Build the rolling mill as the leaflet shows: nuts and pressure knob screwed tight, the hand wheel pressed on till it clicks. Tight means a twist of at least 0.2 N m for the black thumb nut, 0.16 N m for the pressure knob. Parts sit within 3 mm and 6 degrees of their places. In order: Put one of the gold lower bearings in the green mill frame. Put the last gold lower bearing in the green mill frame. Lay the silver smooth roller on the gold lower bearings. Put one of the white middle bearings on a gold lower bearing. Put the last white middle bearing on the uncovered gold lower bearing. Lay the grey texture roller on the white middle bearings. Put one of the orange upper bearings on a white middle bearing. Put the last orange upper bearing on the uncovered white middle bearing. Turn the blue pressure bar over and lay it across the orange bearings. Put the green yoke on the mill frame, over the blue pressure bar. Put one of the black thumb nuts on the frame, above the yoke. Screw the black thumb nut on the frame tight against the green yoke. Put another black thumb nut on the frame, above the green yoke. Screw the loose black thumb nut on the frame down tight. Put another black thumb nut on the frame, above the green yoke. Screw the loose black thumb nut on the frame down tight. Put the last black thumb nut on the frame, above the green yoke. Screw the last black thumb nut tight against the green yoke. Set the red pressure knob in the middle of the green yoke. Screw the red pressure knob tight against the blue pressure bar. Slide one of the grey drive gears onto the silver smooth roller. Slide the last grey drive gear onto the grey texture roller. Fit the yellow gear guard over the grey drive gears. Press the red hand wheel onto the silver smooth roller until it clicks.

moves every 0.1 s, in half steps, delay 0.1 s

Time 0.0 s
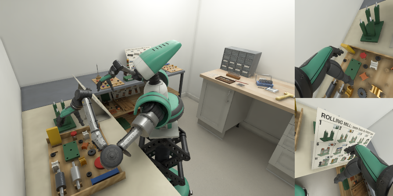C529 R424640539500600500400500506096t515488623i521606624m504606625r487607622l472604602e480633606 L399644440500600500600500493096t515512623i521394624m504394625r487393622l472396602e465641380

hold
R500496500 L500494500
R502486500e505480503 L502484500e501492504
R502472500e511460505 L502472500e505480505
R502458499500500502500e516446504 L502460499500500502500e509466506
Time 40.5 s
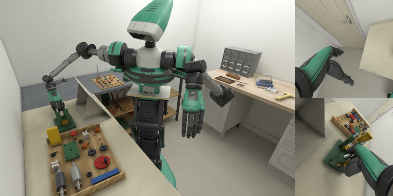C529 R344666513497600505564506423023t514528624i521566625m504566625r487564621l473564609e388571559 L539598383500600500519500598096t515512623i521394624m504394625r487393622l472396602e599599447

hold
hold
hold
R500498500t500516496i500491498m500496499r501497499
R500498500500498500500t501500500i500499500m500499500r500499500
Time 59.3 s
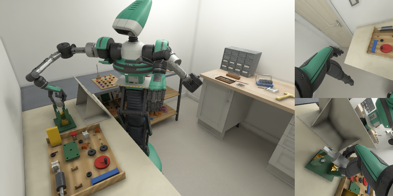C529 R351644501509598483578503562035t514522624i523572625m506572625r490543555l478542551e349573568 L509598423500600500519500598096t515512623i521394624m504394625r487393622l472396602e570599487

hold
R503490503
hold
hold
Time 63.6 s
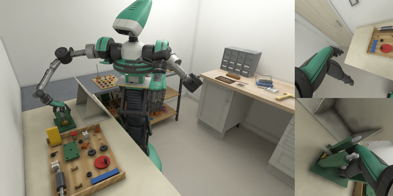C529 R352674502511598484581500559046t516516624i525577626m506577625r490543556l478541551e349580557 L509598424500600500519500598096t515512623i521394624m504394625r487393622l472396602e570599487

Rt499500500
R500494500m500499500r500500502l500500502
R500486500t500502500r500500502l501500502
R500474500r500500502
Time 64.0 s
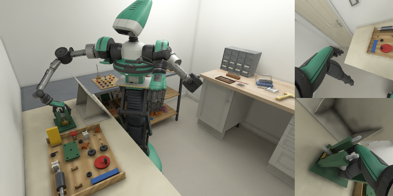C529 R352674502511598484581500559054t515512624i524581626m506581625r490541563l478539556e349580557 L509598424500600500519500598096t515512623i521394624m504394625r487393622l472396602e570599487

R500462500
R500452500r500500502l500500502
R500444500
R500436500
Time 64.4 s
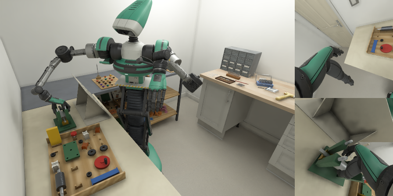C529 R351667502511598483581501559053t515513624i524581626m506580625r490541565l479539558e349577560 L509598424500600500519500598096t515512623i521394624m504394625r487393622l472396602e570599487

R500428500
R500420500
R500412500
R500428500
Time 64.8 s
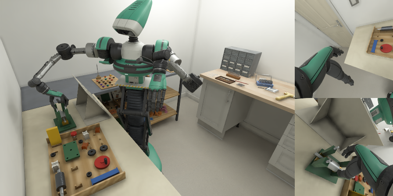C529 R351652502511598483581501559053t515513624i524581626m506580625r490541566l479539559e349574566 L509598424500600500519500598096t515512623i521394624m504394625r487393622l472396602e570599487

R500462500
R500490500
hold
hold
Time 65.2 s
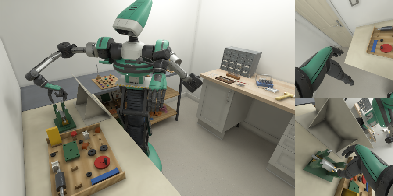C529 R351642502511598483581501559053t515513624i524581626m506580625r490541566l479539559e349573569 L509598424500600500519500598096t515512623i521394624m504394625r487393622l472396602e570599487

hold
hold
R500502500
hold
hold
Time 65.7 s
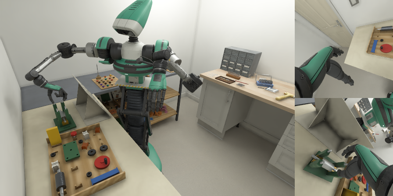C529 R351643502511598484581501559053t515513624i524581626m506580625r490541566l479539559e349573568 L509598424500600500519500598096t515512623i521394624m504394625r487393622l472396602e570599487

hold
Ri500501500
Rt500494501i499507501m500504500r500500503l501500501
Rt500485501i498516501m499513501r499501525l501498514
Rt500479500i498518500m498521501r496526551l499510538
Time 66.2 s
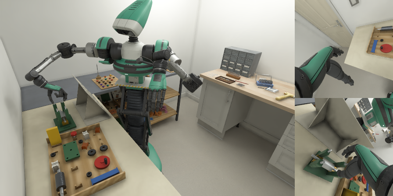C529 R351643502511598484581501559060t515509625i523585626m506583625r490540568l479539560e349573568 L509598424500600500519500598096t515512623i521394624m504394625r487393622l472396602e570599487

Rt500482498i498516498m498521500r496552550l494541546
Ri499509498r498562527l492562528
Rr501541505l495550505
Rl499525494
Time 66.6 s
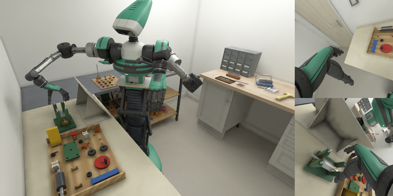C529 R351643502511598484581501559096t515489623i521604625m504606626r487596624l472588609e349573568 L509598424500600500519500598096t515512623i521394624m504394625r487393622l472396602e570599487

Rr500506499l500509496
R519500486501500501500t500505501i500492501m500495499r500496499l500494503
R553500461504498502500t500510501i500486501m500489499r500490499l500493503
R580498440507498505500t500514501i500486501m500489500r500489499l500491504
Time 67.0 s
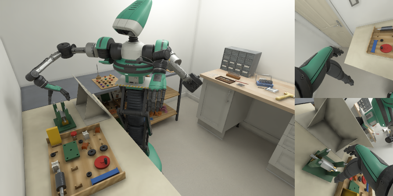C529 R354643500511598484581501559095t515491624i521600625m504603625r488602622l472598606e349573568 L509598424500600500519500598096t515512623i521394624m504394625r487393622l472396602e570599487

R591498431507498505500t500513500i500489500m500488500r500489500l500491502
R589498432507498505500t500512500i500489500m500488500r500487500l500489501e504504429
R585500436505496503500t500512500i500490500m500488500r500487500l500490500
R579500438505496503500t500512500i500489500m500488500r500488500l500493499
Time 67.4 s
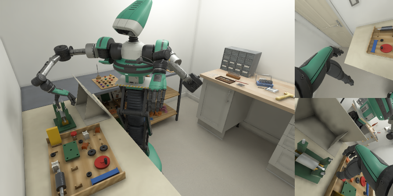C529 R372643486507599490579500561063t515508624i521583626m504587625r488586621l473582610e349575555 L509598424500600500519500598096t515512623i521394624m504394625r487393622l472396602e570599487

R576504444505498503500t500509500i500495500m500490500r500495500l500499499
R573514446504498504500t500503500i500496500m500495500r500495500l500499500
R567534449504498504500t500502500m500497500l500499500
R565558450505498503500t501506499i500494499r500498500e535520421
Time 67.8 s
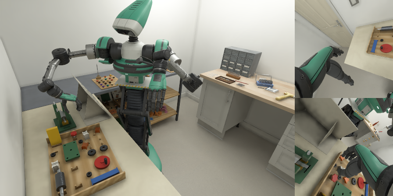C529 R388645475504600494578500563044t515517624i521576626m504576625r488577621l473578609e352577540 L509598424500600500519500598096t515512623i521394624m504394625r487393622l472396602e570599487

R564578452507498505500t500501500i500499500
R561586454505498506500i500501500
R556586458504496504500
R543564470503498503500
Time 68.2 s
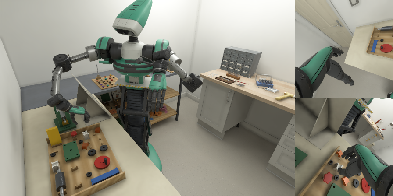C529 R401661465501600500577500564041t515519624i521574626m504575625r488575621l473578609e362583523 L509598424500600500519500598096t515512623i521394624m504394625r487393622l472396602e570599487

R521532484
hold
R499500501
hold
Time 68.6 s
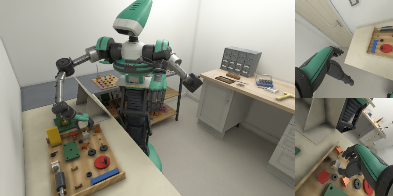C529 R405667462500600501577500564041t515519624i521575626m504575625r488575621l473578609e368588516 L509598424500600500519500598096t515512623i521394624m504394625r487393622l472396602e570599487

hold
hold
R500516503
R500534503
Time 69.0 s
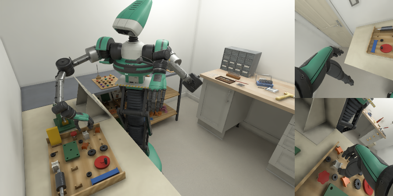C529 R405668462500600500577500564041t515519624i521575626m504575625r488575621l473578609e368588516 L509598424500600500519500598096t515512623i521394624m504394625r487393622l472396602e570599487

R500546503e513516491
R500544500e515516490
R500538500e513516491
R500530500
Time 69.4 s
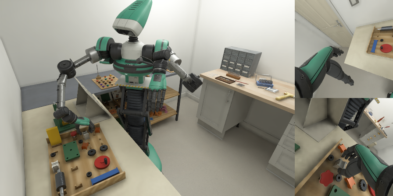C529 R405677463500600501577500564041t515519624i521575626m504575625r488575621l473578609e370591515 L509598424500600500519500598096t515512623i521394624m504394625r487393622l472396602e570599487

R500516500
hold
hold
hold
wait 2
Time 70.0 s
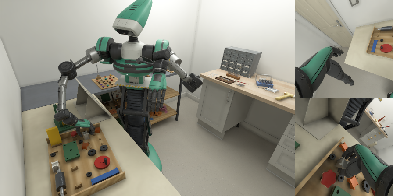C529 R405680462500600500577500564041t515519624i521575626m504575625r488575621l473578609e372593514 L509598424500600500519500598096t515512623i521394624m504394625r487393622l472396602e570599487

R499498499
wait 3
Rt500506500i500494500m500494500r500495500l500495500
Rt500511500i500488500m500489500r500489500l500490500
Rt500512500i500488500m500488500r500488500l500489500
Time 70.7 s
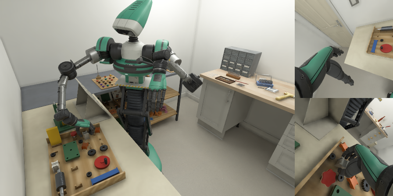C529 R405680462500600500577500564039t515520624i521573626m504574625r488574621l473576609e372593514 L509598424500600500519500598096t515512623i521394624m504394625r487393622l472396602e570599487

Rt500504499i500497499m500499499r500493500
Rt501517495i499493497m500498498r500497500l500496500
Rt503530489i499487495m500495497r500497499
Rt503534486i499482494m500492497r500495498
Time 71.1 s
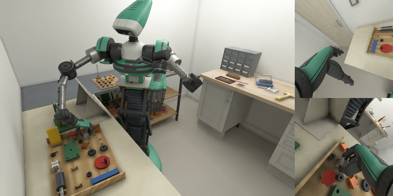C529 R405680462500600500577500564025t515526624i521566625m504567625r487565622l473565609e372593514 L509598424500600500519500598096t515512623i521394624m504394625r487393622l472396602e570599487

Rt503532487
Ri500480493m500490497l500499500
hold
R500494500t501532487r501496499
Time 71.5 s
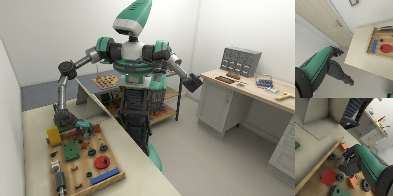C529 R405680462500600500577500564023t516529624i521567625m504566624r487564621l472564609e372593514 L509598424500600500519500598096t515512623i521394624m504394625r487393622l472396602e570599487

R500486500
R500470500
R501448501
R500446500
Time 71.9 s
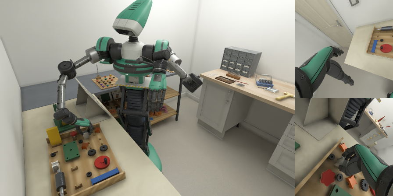C529 R405677462500600500577500564023t516529624i522567625m504566625r487564622l472564609e370592515 L509598424500600500519500598096t515512623i521394624m504394625r487393622l472396602e570599487

R499468501
hold
hold
R501500499
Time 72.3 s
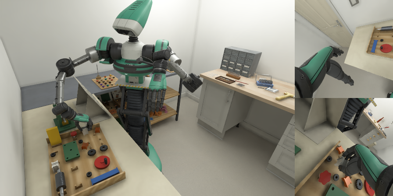C529 R404670463500600500577500564023t516529624i522567625m504566625r487564622l472564609e368589516 L509598424500600500519500598096t515512623i521394624m504394625r487393622l472396602e570599487

hold
hold
R485460510500526500500
R468422521500552500500t500532487r501495498e438456568
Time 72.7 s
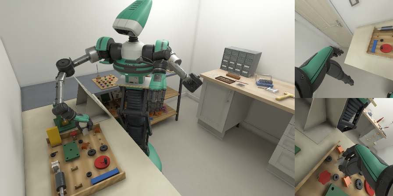C529 R405670462500600500577500564023t516529624i522567625m504566625r487564622l472564609e368589516 L509598424500600500519500598096t515512623i521394624m504394625r487393622l472396602e570599487

R457402527499564499500e429446592
R460402530500566497500e440452598
R456400531500570497500
R451402532500574500500
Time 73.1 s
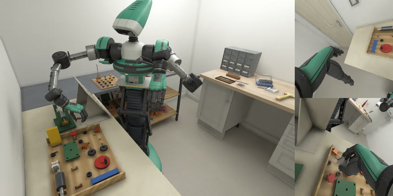C529 R397652467500600500596500527023t516529624i522566625m504566625r487564621l472564609e355579533 L509598424500600500519500598096t515512623i521394624m504394625r487393622l472396602e570599487

R445428535500566500500
R442458538499558499500
R432484544500556497500
R420496552501560499500
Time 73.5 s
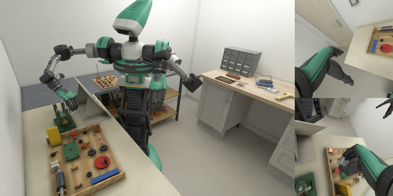C529 R386637474500600499598500480023t516529624i522566625m504566625r487564621l472564609e349573557 L509598424500600500519500598096t515512623i521394624m504394625r487393622l472396602e570599487

R413500558500562500500
R411500560500562500500
R422506553500556500500e518492590
R436512543500546500500t499532487r501496499
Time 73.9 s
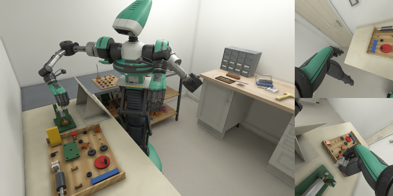C529 R369636485501600499579499439023t516529624i522566625m504566625r487564621l472564609e350570579 L509598424500600500519500598096t515512623i521394624m504394625r487393622l472396602e570599487

R463510525500528500500
hold
hold
R501500499
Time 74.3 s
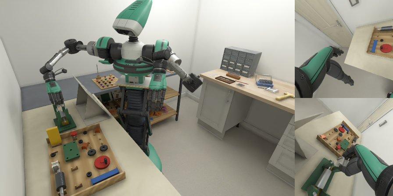C529 R360638491501600499563498423023t515529624i522566625m504566625r488565622l472564609e353570589 L509598424500600500519500598096t515512623i521394624m504394625r487393622l472396602e570599487

R500500500500500503500
hold
R500498500500500500500
hold
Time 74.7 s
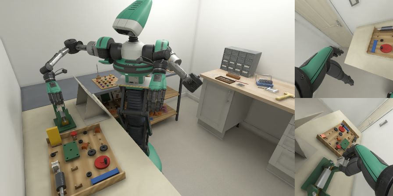C529 R360638491500600499564499423023t515529624i522566625m504566625r488565622l472564609e353569589 L509598424500600500519500598096t515512623i521394624m504394625r487393622l472396602e570599487

hold
R500510500500504500500
R501520501500506500500
R501532501
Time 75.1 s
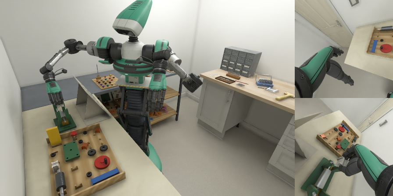C529 R360639491500600499563499422023t515529624i522566625m504566625r488565622l472564609e353570588 L509598424500600500519500598096t515512623i521394624m504394625r487393622l472396602e570599487

R501536501
R500530500
R499520499
R500514500
